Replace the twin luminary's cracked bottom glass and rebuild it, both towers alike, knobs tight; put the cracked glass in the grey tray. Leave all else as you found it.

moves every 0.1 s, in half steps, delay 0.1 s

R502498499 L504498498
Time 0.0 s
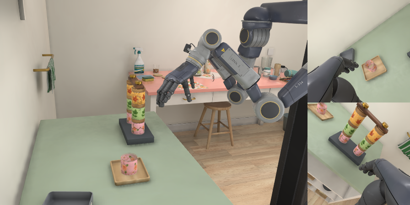C519 R540592582500600500407500463096t515488623i521606624m504606625r487607622l472604602e610596573 L520575474500600500593500538096t515512623i521394624m504394625r487393622l472396602e599575466

hold
Li501500500r500511501l500502501
Li502500500m501500500r500542494l502524507
Li502500500m502500500r502563467l506554496
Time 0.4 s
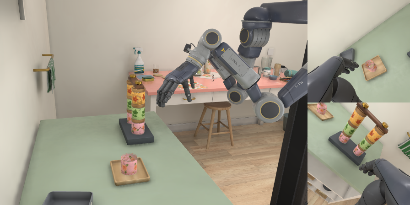C519 R540592582500600500407500463096t515488623i521606624m504606625r487607622l472604602e610596574 L520574474500600500593500538096t515512623i522395624m504394625r487401622l472398603e599575466

Lr503550448l507560468
Ll505537455
Ll501511465
Ll500500486
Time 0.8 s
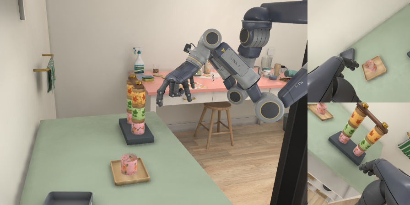C519 R540592582500600500407500463096t515488623i521606624m504606625r487607622l472604602e610596574 L520574474500600500593500538096t515512623i523394624m506394625r490461572l479462570e599575466

Lr500499495l500499494
hold
Ri501500500r500489501l500498501 Lr500500498
Ri502500500m501500500r500458494l502476507 Lr500500499
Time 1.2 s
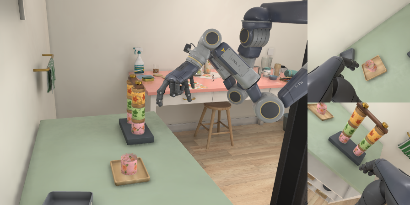C519 R540592582500600500407500463096t515488623i521606624m504606625r487606622l472604602e610596573 L520574474500600500593500538096t515512623i523394624m506394625r490460567l478461560e599575466

Ri502500500m502500500r502437467l506446496
Rm502500500r503450448l507440468
Rl505463455
Rr501497480l501490465
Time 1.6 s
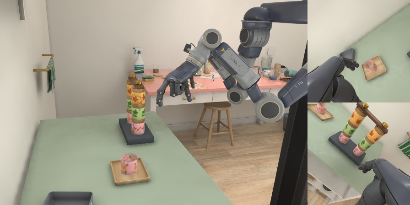C519 R540592582500600500407500463096t515488623i523605624m506606625r490540580l478541586e610596573 L520574474500600500593500538096t515512623i523394624m506394625r490460566l479461560e599575466

Rl500500486
Rr500501495l500501494
R504494498 L502494499
R504484498 L502486499
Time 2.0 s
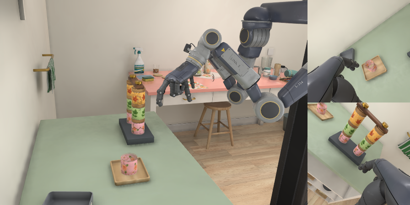C519 R540591582500600500407500463096t515488623i523606624m506606625r490540568l478539561e610596573 L520574474500600500593500538096t515512623i523394624m506394625r490460566l479461560e599575466

R504468498 L504470498
R502452499 L504452498
R502442499 L502440499
R504440498 L502438499
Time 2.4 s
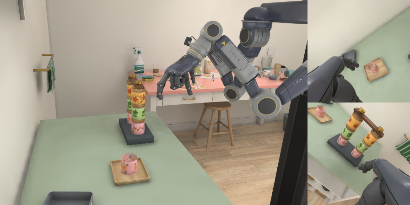C519 R540583582500600500407500463096t515488623i523606624m506606625r490540566l478539560e607593580 L520567474500600500593500538096t515512623i523394624m506394625r490460566l479461560e596572467

R504450498 L504450498
R504466498 L504468498
R504482498 L504482498
hold
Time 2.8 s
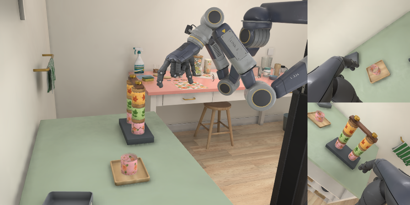C519 R540574582500600500407500463096t515488623i523606624m506606625r490540566l478539560e602589589 L519557474500600500593500538096t515512623i523394624m506394625r490460566l479461560e591566467

R502498499
hold
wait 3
R506498498 L506498498
hold
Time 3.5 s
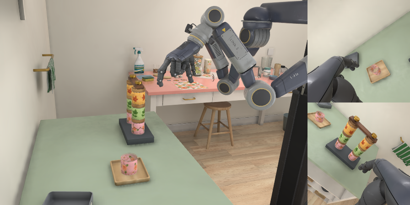C519 R540574582500600500407500463096t515488623i523606624m506606625r490540566l478539560e601588590 L520557474500600500593500538096t515512623i523394624m506394625r490460566l479461560e591565468

hold
hold
B500497499
B501490498
B502480496
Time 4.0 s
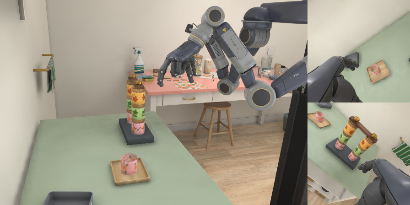C519 R541574582500600500407500463096t515488623i523606624m506606625r490540566l478539560e601588590 L520557474500600500593500538096t515512623i523394624m506394625r490460566l479461560e591565468

B503471494
B503462492
B503455491
B504449490
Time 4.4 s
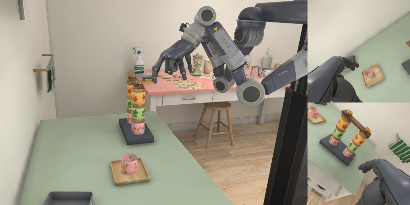C519 R536574594500600500407500464096t515488623i523606624m506606625r490540566l478539560e597588602 L514557487500600500593500536096t515512623i523394624m506394625r490460566l479461560e584565480

B505445489
B505443488
B504443488
B504444489
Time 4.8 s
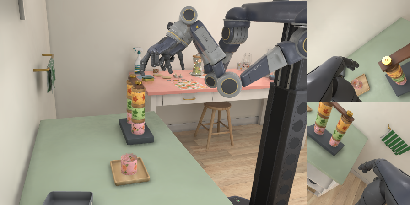C519 R528574620500600500405500467096t515488623i523606624m506606625r490540566l478539560e589588625 L502557514500600500594500533096t515512623i523394624m506394625r490460566l479461560e573565503

B504446490
B504451490
B503457491
B503465493
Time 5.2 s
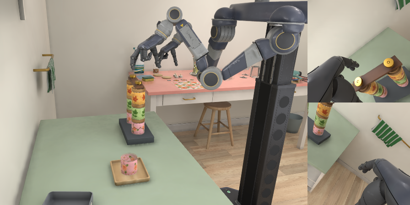C519 R522574643500600500405500470096t515488623i523606624m506606625r490540566l478539560e583588649 L493557538500600500595500530096t515512623i523394624m506394625r490460566l479461560e562565527

B503473495
B502482496
hold
hold
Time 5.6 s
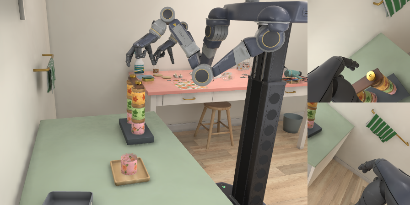C519 R518574659500600500404500472096t515488623i523606624m506606625r490540566l478539560e579588661 L486557555500600500596500528096t515512623i523394624m506394625r490460566l479461560e557565540

hold
hold
hold
hold
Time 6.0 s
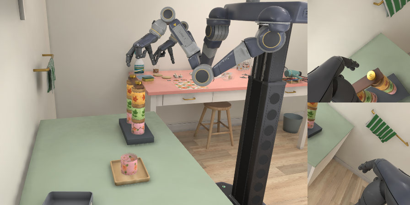C519 R519574658500600500404500472096t515488623i523606624m506606625r490540566l478539560e579588661 L487557553500600500596500528096t515512623i523394624m506394625r490460566l479461560e557565540

hold
hold
hold
hold
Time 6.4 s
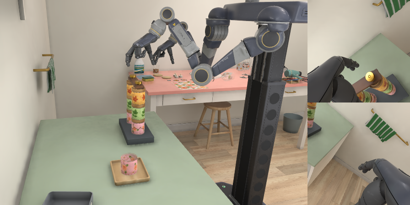C519 R518574660500600500404500472096t515488623i523606624m506606625r490540566l478539560e579588661 L486557555500600500596500528096t515512623i523394624m506394625r490460566l479461560e556565541

L502498488500504500500t500498501i500504501m500502500
L502496473500510500500t500490501i500514501m500511500
L500496448500518500500t500489501i500514501m500512500
L499494425501526502500t500487501i501511500m500512500
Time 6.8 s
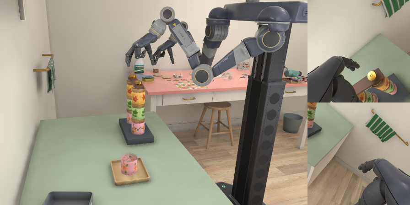C519 R518574659500600500404500472096t515488623i523606624m506606625r490540566l478539560e579588661 L486557552500600500597500524094t515509624i523401626m506398625r490460566l479461560e556566539

L499494409501532502500t500488500i501511500m500512500
L499494405500534500500t500488500i500511500m500512500
L499504420500528500500t500489500i500511500m500512500
L500514444500520500500t500489500i500505500m500510500
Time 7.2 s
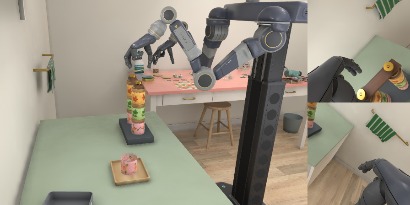C519 R518574659500600500404500472096t515488623i523606624m506606625r490540566l478539560e579588661 L486556533500600500600500502061t515492625i524417626m506414625r490460566l479461560e556567528

L502522469500512500500t500497500i500504500m500505500
L502522488t500497500m500503500
L503512497t500501500
L504504498t500489499i499506499m500506499r500500499l500500499
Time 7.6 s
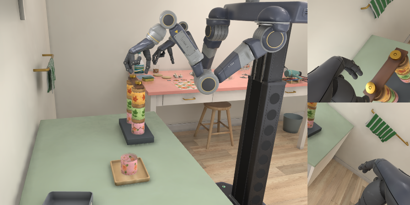C519 R518574659500600500404500472096t515488623i523606624m506606625r490540566l478539560e579588661 L485560526500600500600500492046t515485625i524424626m506423625r490460566l479461560e557569524

Lt500498500i500501500m500501500r499500500l501500500
Lr499500500
L502500499500506500500t500503500r500500501
L503510501500540500500i500499500
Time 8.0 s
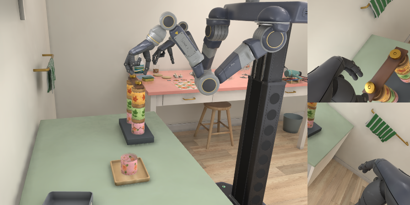C519 R518574659500600500404500472096t515488623i523606624m506606625r490540566l478539560e579588661 L485561526500600500600500492039t515480624i523426626m506426625r490460566l479461560e558570524

L503520501500578500500
L502524499502594499500
L502522499502596499500
L503522501501596502500r500500499
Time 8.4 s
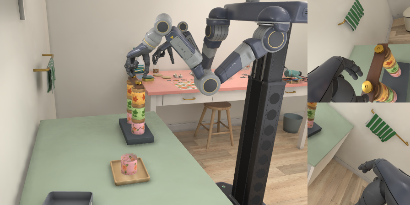C519 R518574659500600500404500472096t515488623i523606624m506606625r490540566l478539560e579588661 L485564526501600500584499446041t515482624i524425626m506425625r490460567l479461560e557568519

L503520501501596502500t500497500i500503500m500503500
L504516500500596500500t500495500m500502500l500500499
L504512498500590500500t500497500i500504500m500503500l499500500
L503506497503554501500t500491500i500510500m500510500l499500500
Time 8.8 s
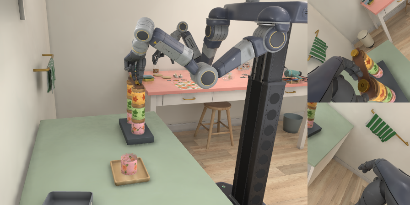C519 R518574659500600500404500472096t515488623i523606624m506606625r490540566l478539560e579588661 L485569527500600499526499404037t515479624i524427626m506427625r490460566l479461560e551558512

L504502498503518501500t500498500i500502500m500502500l501500500
Lt500492499i500504499m500504499r500499498l501500499
Lt500496500i500501500m500505500r500500501l501500500
Lt500499500i500501500m500505500r500500501
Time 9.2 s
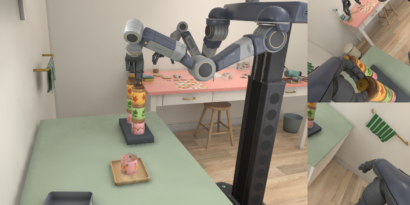C519 R518574659500600500404500472096t515488623i523606624m506606625r490540566l478539560e579588661 L485570527500600500502500400026t515474624i524432625m506432625r490460565l479461559e548552511

Lt500502500m500501500
Lt500495499i500503499m500501499r500500499
Lt501488497i499505498m500503498r500500497l500500498
Lt501485496i499507498m500506497
Lr500500497l501500497
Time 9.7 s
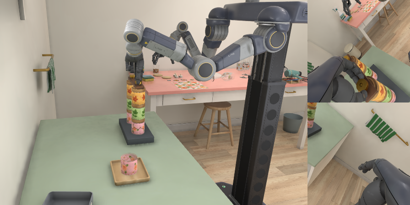C519 R518574659500600500404500472096t515488623i523606624m506606625r490540566l478539560e579588661 L485570527500600500502500400022t515472624i524434625m506435625r490460565l479461559e548552511

Lr500500497
Lr500500497l501499497
Lr500500497
Lr500500497l500500498
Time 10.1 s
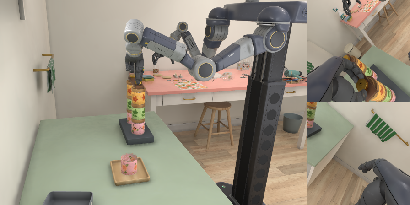C519 R518574659500600500404500472096t515488623i523606624m506606625r490540566l478539560e579588661 L485570526500600500502500400021t515471624i524434625m506436624r490460561l479461556e549552511

Lr500499497l500500498
hold
hold
L503498501r499499499l500499499
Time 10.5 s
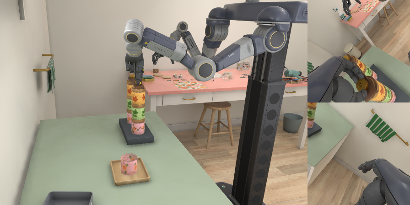C519 R518574659500600500404500472096t515488623i523606624m506606625r490540566l478539560e579588661 L485570526500600500502500400021t515471624i524434625m506436624r490459557l479460552e549552511

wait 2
L503498501500456500500t502483495i499509498m500507498r500499499l500499499
L503500501498412501500t502482495i499510498
L504500500500394500500r500499499e543580534
L504500500500390500500t504481494r500499499
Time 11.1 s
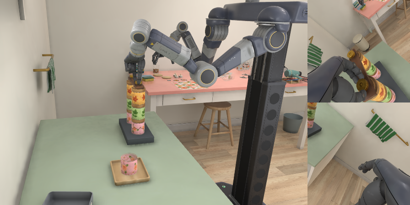C519 R518574659500600500404500472096t515488623i523606624m506606625r490540566l478539560e579588661 L485570526500600500525500403020t514471624i524435625m506437624r490458557l478459551e552560512

L503502501500390500500
L503500501500394500500
L503500501500430500500
hold
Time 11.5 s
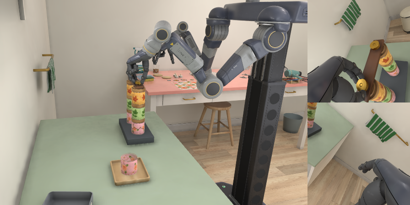C519 R518574659500600500404500472096t515488623i523606624m506606625r490540566l478539560e579588661 L485570526500600500592500460020t513471624i524436625m506437625r490457556l478458551e561573521

L501500502500496500500t506481494
hold
L501500502500494500500
L501502502500460500500
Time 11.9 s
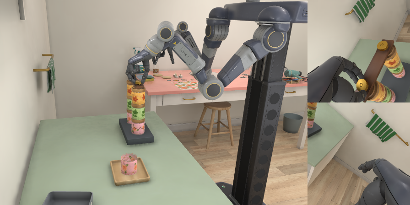C519 R518574659500600500404500472096t515488623i523606624m506606625r490540566l478539560e579588661 L485570526500600500596500471020t513471624i524436625m506437625r490457556l478458551e562574522

L501502502499418498500t506482495i498508498m500505498
L502500504499398498500
L501502502498394501500
L501502502498392501500
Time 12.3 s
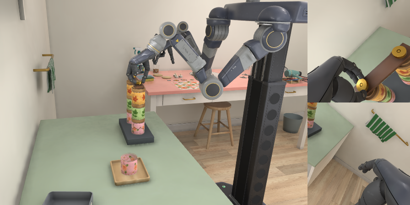C519 R518574659500600500404500472096t515488623i523606624m506606625r490540566l478539560e579588661 L485570526501600501598499521020t514472624i523435625m506437624r490457556l478458551e563575527

L499502503500392500500
L499502503499392498500
L498500501497396499500t504486496i499506498m500504499
L498500501498428501500t502495499i500502500m500502500e475454539
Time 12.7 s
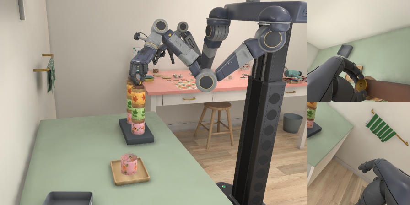C519 R519574659500600500404500472096t515488623i523606624m506606625r490540566l478539560e579588661 L486570527500600501552499585020t514472624i523435625m506437624r490457556l478458551e558569536

L500498500498470501500t500501500i500499500m500499500
L500498500500528500500t501502500i500498500m500498500e514514514
L499498498502580499500t502503500i500497500m500498499
L504494498500606500500t501504500i500496500m500497499
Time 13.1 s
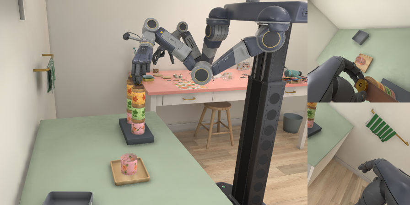C519 R518574659500600500404500472096t515488623i523606624m506606625r490540566l478539560e579588661 L485570527500600500526500597023t513473624i523434626m506435625r490457556l478458551e556565542

L506494498500610500500t501504500i500496500m500496500r500502503l500501501
L503496497500610500500r500502506l501502505
L503498497501610502500t501501500r500501505l500501504
L503498497501610502500r500500503l500501503
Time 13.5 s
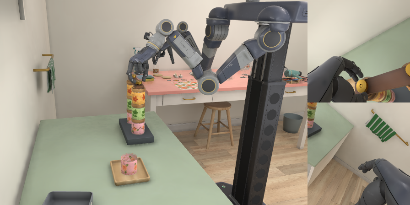C519 R518574659500600500404500472096t515488623i523606624m506606625r490540566l478539560e579588661 L485569527501600500591499541033t515478624i523429626m506430625r490459559l478460553e562574535

L503500497500610500500r500500502l500500502
L501498497502610499500r500500502
L504500498502610499500t500497500i500504500m501503500r500501504l501501504
L504500498502610499500t500490500i500506500m501504500
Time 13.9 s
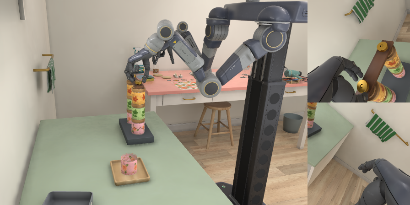C519 R518574659500600500404500472096t515488623i523606624m506606625r490540566l478539560e579588661 L485569527500600499592499460034t515478624i523429626m506429625r490459563l478460557e560572525

L503502497502610499500t500496500i500506500m500504500
L503502497502610499500t500501500i500506500m500505500
L502504499502600499500
L502502499500526500500t499499500i500502499m500499500
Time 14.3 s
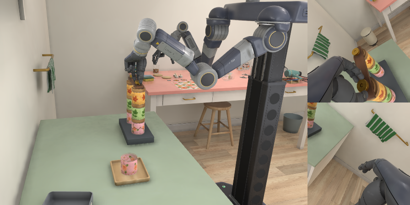C519 R518574659500600500404500472096t515488623i523606624m506606625r490540566l478539560e580588661 L485569527500600500532500405025t516475625i524435626m506434625r490460566l479461560e551559516

L505500496500442500500t500492498i499505498m500501499r500500499l500499499
L507500497501400502500t501485497i499507498m500504498r500500497l501500497
L506500498501392502500t502482495i499509497m499507497l501500497
L504500498500392500500t504484496i499510497r500500497l501500497
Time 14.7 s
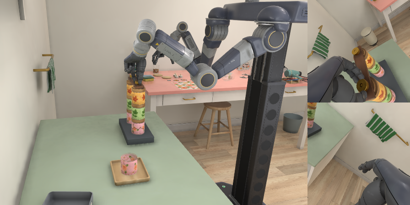C519 R518574659500600500404500472096t515488623i523606624m506606625r490540566l478539560e580588661 L485570527500600500551500414022t513473624i524436625m506436624r490460565l479461559e554564517

L503500501499392498500t505484496i498511497m500507498r500500497l501500497
L503498501499392498500m500506498r500500497e526530547
L503500501500392500500r500500497l500500498
L503500501498392501500r500499497l500500498
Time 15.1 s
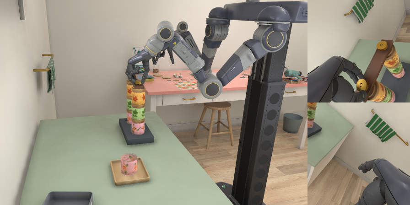C519 R518574659500600500404500472096t515488623i523606624m506606625r490540566l478539560e580588661 L485570526500600501598500479020t513472624i524436626m506437624r490460561l480461555e562574526

L501500502497392499500
L501500502499392498500t505484496l500499498
L501500502499392498500r499499498
L501500502497392499500
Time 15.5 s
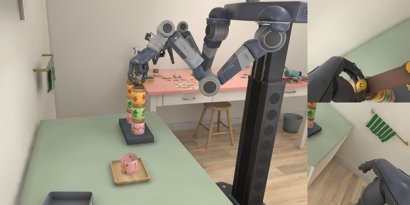C519 R518574659500600500404500472096t515488623i523606624m506606625r490540566l478539560e579588661 L485570526500600501582500557020t513472624i524436626m506437624r491460558l479461553e562573535

L500500500497396499500t505487497i499508498m500504499
L500498500497428499500t502495499i500503499m500501500r500500501e472450538
L501498502499470498500t500501500i500499500m500499500
L500498500499528498500t500502500i500498500m500498500e512512512
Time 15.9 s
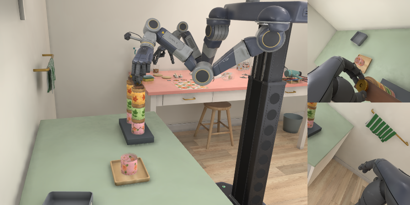C519 R518574659500600500404500472096t515488623i523606624m506606625r490540566l478539560e579588661 L485570526499600500529500596021t513473624i524436626m506437624r490459557l479460552e556564543

L500496500499582498500t501503500i500497500m500497500
L503494501500606500500t501504500i500496500m500496500
L504494498500610500500t501503500i500494500m500495500r500501503l500500503
L504496498500610500500t501502500i500496500r500502503l500501503
